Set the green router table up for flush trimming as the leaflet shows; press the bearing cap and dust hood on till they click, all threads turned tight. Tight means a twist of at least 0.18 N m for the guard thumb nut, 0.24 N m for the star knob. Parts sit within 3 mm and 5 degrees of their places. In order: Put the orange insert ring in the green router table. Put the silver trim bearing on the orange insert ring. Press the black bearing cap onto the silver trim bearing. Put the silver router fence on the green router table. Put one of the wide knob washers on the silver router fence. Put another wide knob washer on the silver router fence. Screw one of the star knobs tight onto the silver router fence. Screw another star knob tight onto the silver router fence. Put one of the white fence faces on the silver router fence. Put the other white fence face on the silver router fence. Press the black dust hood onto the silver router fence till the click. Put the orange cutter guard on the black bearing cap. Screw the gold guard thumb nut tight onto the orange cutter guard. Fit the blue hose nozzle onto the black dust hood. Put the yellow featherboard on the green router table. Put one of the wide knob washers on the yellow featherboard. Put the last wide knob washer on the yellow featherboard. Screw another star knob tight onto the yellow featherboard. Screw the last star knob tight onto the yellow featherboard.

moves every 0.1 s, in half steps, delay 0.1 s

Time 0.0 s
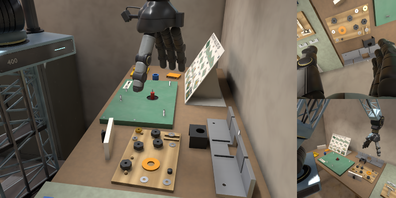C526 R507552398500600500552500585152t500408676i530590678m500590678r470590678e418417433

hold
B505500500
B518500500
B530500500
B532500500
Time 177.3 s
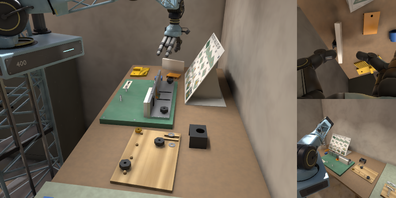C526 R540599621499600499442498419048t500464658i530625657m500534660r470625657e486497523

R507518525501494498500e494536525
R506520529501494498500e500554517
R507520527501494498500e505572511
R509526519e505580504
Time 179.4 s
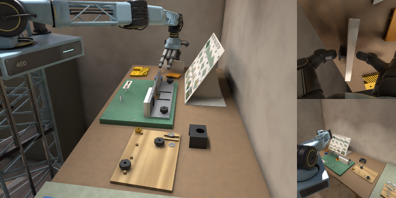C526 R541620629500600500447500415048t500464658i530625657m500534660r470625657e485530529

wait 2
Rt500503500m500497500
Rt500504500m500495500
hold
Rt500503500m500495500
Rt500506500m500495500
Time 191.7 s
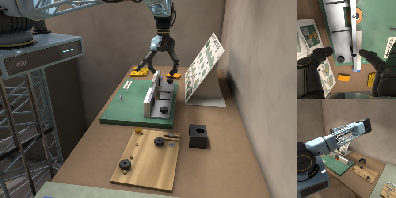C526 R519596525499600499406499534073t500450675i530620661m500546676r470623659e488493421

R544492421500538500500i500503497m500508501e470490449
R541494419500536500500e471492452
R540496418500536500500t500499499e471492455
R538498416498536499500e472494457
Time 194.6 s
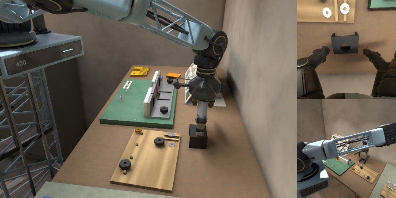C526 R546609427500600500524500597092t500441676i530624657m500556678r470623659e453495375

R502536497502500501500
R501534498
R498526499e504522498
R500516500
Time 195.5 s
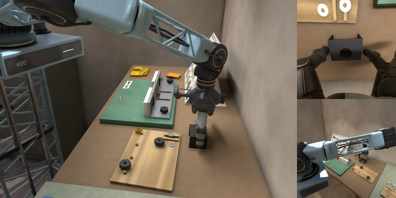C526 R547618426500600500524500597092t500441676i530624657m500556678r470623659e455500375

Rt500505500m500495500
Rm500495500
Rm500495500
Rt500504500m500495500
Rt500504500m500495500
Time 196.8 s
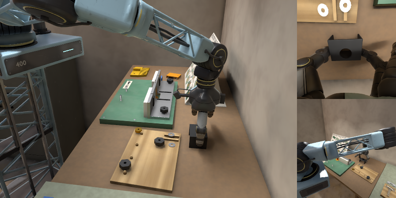C526 R547618426500600500524500597074t500449676i530617663m500546677r470617664e455500375

R500490500i500492505m500455486r500493505
R498484499i500492505r500496503
R498478499i500492505r500497502
R498464503i500492505r500499500
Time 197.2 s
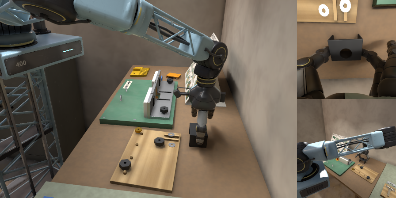C526 R547616426500600500524500597073t500449676i530608670m500546677r470608670e455499375

R496452512e492472501
R489438536e494464505
R481434560e499454514
R475444586e508458520
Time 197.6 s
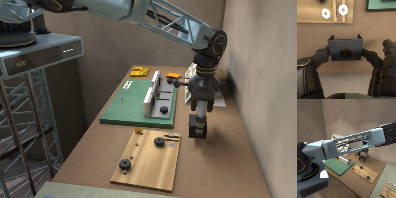C526 R545607429500600500524500597073t500449676i530600674m500546677r470602674e453493375

R472462598e517466527
R470478604e527472534
R467488607e532478538
R468496610e535488537
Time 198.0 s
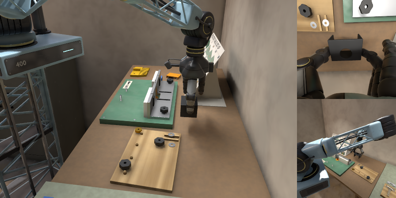C526 R539598449500600500524500597073t500449676i530600675m500546677r470602674e456485381

R469498608500502500500e538492540
R469500608e540492544
R466500609e541492549
R467502607e543496553
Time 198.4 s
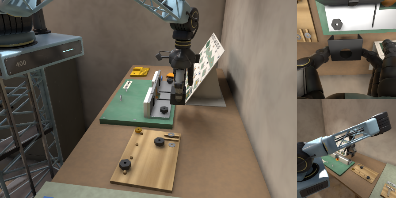C526 R532597472500600499525501597073t500449676i530600675m500546677r470601674e464482390

R467504607e545500554
R470510607e547504558
R470518599e546510560
R476528574e538518547
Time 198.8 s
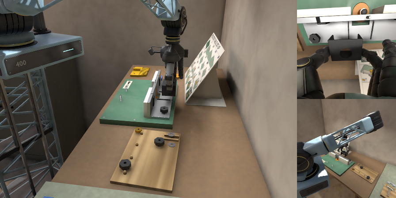C526 R525598494501600499525501597073t500449676i530600675m500546677r470601674e474481403

R485534546
R494524518
hold
R500498500
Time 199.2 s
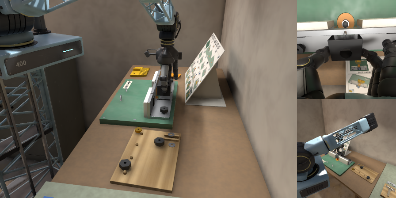C526 R522605506500600499525501597073t500449676i530600675m500546677r470601674e480485411

hold
hold
hold
hold
hold
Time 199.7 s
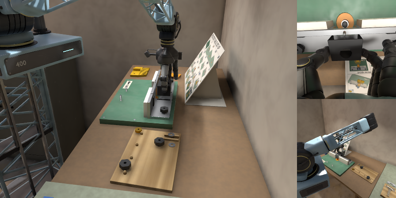C526 R522604506500600500525500597073t500449676i530600675m500546677r470601674e480485410

R498500499503500500500
R497502498506500499500
R495506496507500500500
R497508498507500500500
R498510499507500500500
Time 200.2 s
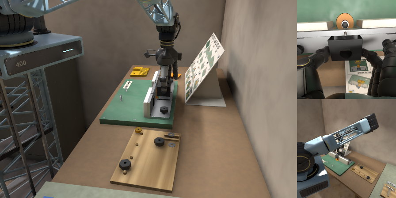C526 R521605505500600503525497597073t500449676i530600675m500546677r470601674e479486408

R500510497506500499500
R498510499
R500508497
R499504494
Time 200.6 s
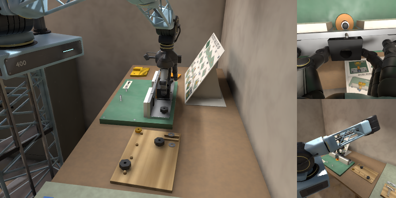C526 R521607505501600507525493597073t500449676i530600675m500546677r470601674e478488405

R500502497494500501500
R500504503489500502500e518496530
R501506506487500501500
R500506503492500501500
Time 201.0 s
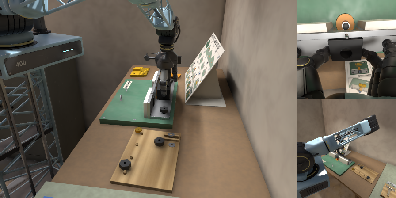C526 R521608505500600503525497597073t500450676i530600675m500546677r470601674e479488408

R499506502
R500508500
R500510500
R500514500
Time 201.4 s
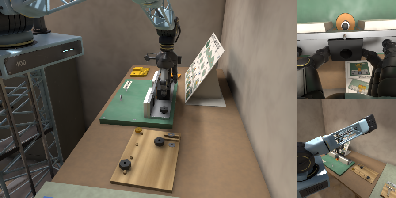C526 R521609505500600499525501597073t500450675i530600675m500546677r470601674e481487411

R500518500
R500520500
R497520500
hold
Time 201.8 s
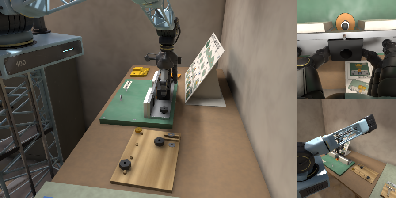C526 R521609506500600499525501597073t500450675i530600675m500546677r470601674e481487411

hold
R502500501500500500500
hold
hold
hold
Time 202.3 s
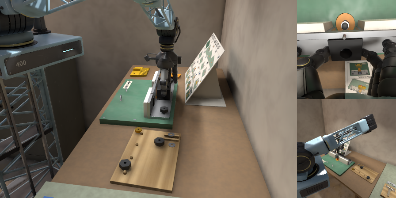C526 R521609506500600499525501597073t500449675i530600675m500546677r470601674e481487411

R500500500
hold
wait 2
Rt500527495i500499500m500461489r500506497
Rt500511499m500483498r500502499
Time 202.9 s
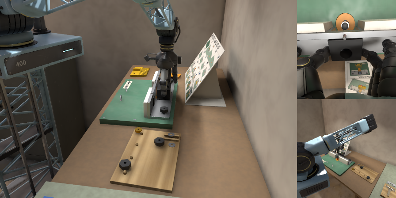C526 R521609506500600499525501597073t500450675i530600675m500546677r470602674e481487411

Rt500500501i500501500m500500501r500499500
Rt500499500i500501500m500500501
Rm500500501
Rt500499500m500500501r500497502
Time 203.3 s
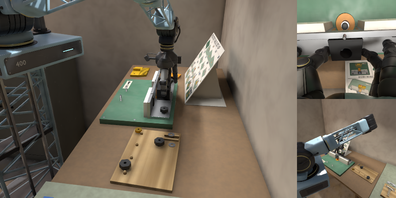C526 R521609506500600499525501597078t500447676i530600675m500548678r470601674e481487411

Rt500499500i500504497m500501500r500501500
Rt500495500i500509494m500505500r500507496
Rt500494500i500514491m500508499r500516489
Rt500495500i500516489m500506500r500512491
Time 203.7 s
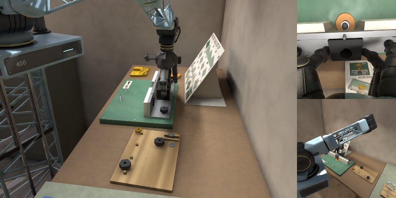C526 R521609506500600499525501597083t500445676i530605671m500551678r470604673e481487411

Rt500498500i500515489m500503500r500516488
Rt500501500i500511491r500513490
Rt500501500
R500504500i500504497r500505496
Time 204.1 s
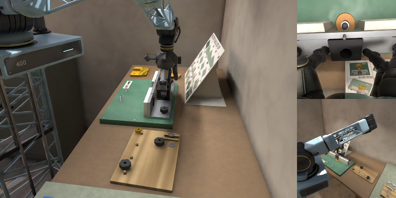C526 R521609506500600499525501597090t500442676i530622659m500556678r470619662e481487411

R498510499r500504496
R500492500
R502464504500498500500r500503497
R517446524500488500500e501482513
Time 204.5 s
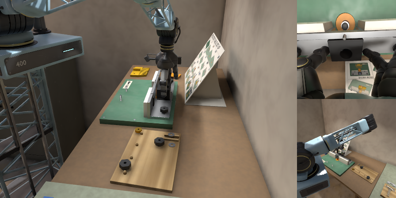C526 R521608506500600499525501597090t500442676i530625657m500556678r470623658e481487412

R533446551500476500500e515496531
R546464570500466500500e531512552
R547482578500462500500e539522565
R545496582500462500500e542528572
